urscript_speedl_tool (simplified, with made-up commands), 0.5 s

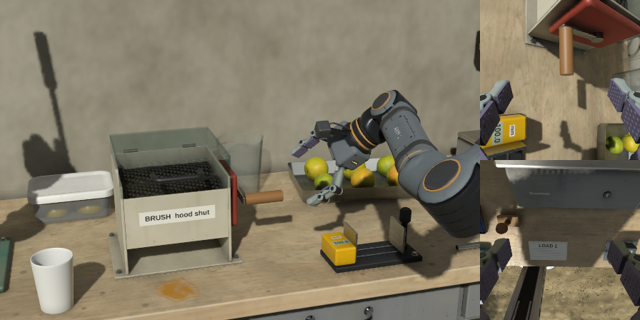R 792 404 1555, 0 100 0, 97 0 25, 106. L 117 464 1251, -68 66 31, -21 -59 78, 106. Camera 645, 0 32 95, 100 1 0

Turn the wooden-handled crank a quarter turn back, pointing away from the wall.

right: speedl(in_tool([0.000, -0.001, 0.000, 0.00, 0.00, 0.00]), a=5)
right: rq_move(0)
left: speedl(in_tool([0.000, -0.001, -0.001, 0.00, 0.00, 0.00]), a=5)
left: rq_move(1)
